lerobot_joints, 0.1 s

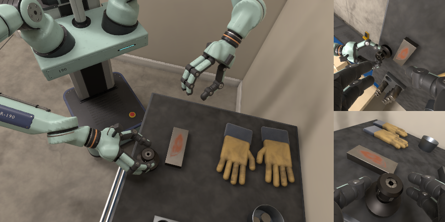R joints 42 60 55 104 132 -10 -133, 725 -60 66, 49 71 -50, 87 -44 24, 67, tips 0 -45 176, 15 44 178, -15 44 178. L joints 32 32 37 91 -10 59 -126, 663 166 208, 21 -68 -71, 31 73 -61, 60, tips 0 42 177, 15 -41 178, -15 -41 178. Torso joints 528. Camera 978 -207 816, -41 34 -85, 53 85 8
{"right_j1.pos": 41.8, "right_j2.pos": 60.0, "right_j3.pos": 54.8, "right_j4.pos": 103.6, "right_j5.pos": 131.8, "right_j6.pos": -9.9, "right_j7.pos": -133.1, "right_grip.pos": 44, "right_thumb_x.pos": 0.0, "right_thumb_y.pos": -45.5, "right_thumb_z.pos": 176.3, "right_index_x.pos": 15.2, "right_index_y.pos": 44.1, "right_index_z.pos": 177.6, "right_middle_x.pos": -15.2, "right_middle_y.pos": 44.1, "right_middle_z.pos": 177.9, "left_j1.pos": 32.4, "left_j2.pos": 31.9, "left_j3.pos": 37.5, "left_j4.pos": 91.1, "left_j5.pos": -9.7, "left_j6.pos": 58.9, "left_j7.pos": -126.3, "left_grip.pos": 40, "left_thumb_x.pos": 0.0, "left_thumb_y.pos": 41.8, "left_thumb_z.pos": 176.7, "left_index_x.pos": 15.2, "left_index_y.pos": -41.1, "left_index_z.pos": 178.0, "left_middle_x.pos": -15.2, "left_middle_y.pos": -40.6, "left_middle_z.pos": 178.3, "t1.pos": 528.1}

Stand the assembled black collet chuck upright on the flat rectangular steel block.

{"right_j1.pos": 41.6, "right_j2.pos": 60.9, "right_j3.pos": 53.7, "right_j4.pos": 103.6, "right_j5.pos": 130.7, "right_j6.pos": -8.6, "right_j7.pos": -133.5, "right_grip.pos": 44, "right_thumb_x.pos": 0.0, "right_thumb_y.pos": -45.0, "right_thumb_z.pos": 176.3, "right_index_x.pos": 15.2, "right_index_y.pos": 43.7, "right_index_z.pos": 177.7, "right_middle_x.pos": -15.2, "right_middle_y.pos": 44.1, "right_middle_z.pos": 178.0, "left_j1.pos": 32.4, "left_j2.pos": 31.8, "left_j3.pos": 37.5, "left_j4.pos": 91.0, "left_j5.pos": -9.7, "left_j6.pos": 59.0, "left_j7.pos": -126.3, "left_grip.pos": 40, "left_thumb_x.pos": 0.0, "left_thumb_y.pos": 42.0, "left_thumb_z.pos": 176.7, "left_index_x.pos": 15.2, "left_index_y.pos": -41.0, "left_index_z.pos": 177.9, "left_middle_x.pos": -15.2, "left_middle_y.pos": -41.3, "left_middle_z.pos": 178.3, "t1.pos": 527.6}
